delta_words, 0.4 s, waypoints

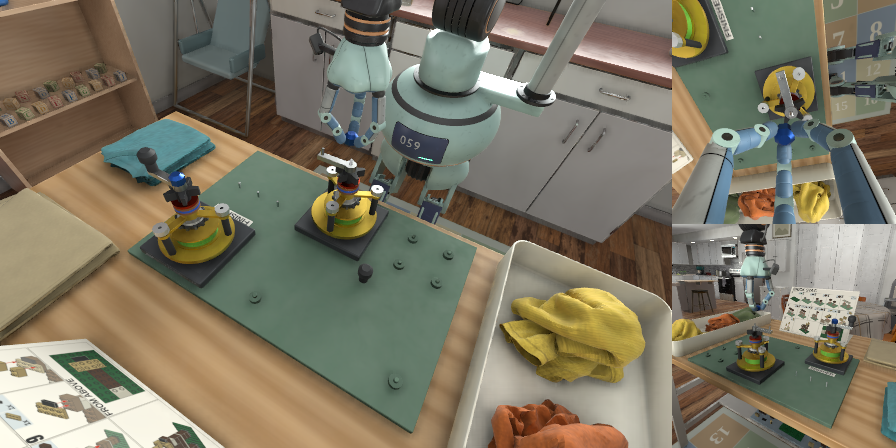R 50 309 475, -1 100 0, 96 1 29, 19, tips 0 -17 146, 15 9 146, -15 9 146. Base. Camera 553, 6 75 66, 100 -8 0

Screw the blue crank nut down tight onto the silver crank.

R right 9 down 9 away 11 ccw 23 close 14t500513494i484491491m516490491 B500500500
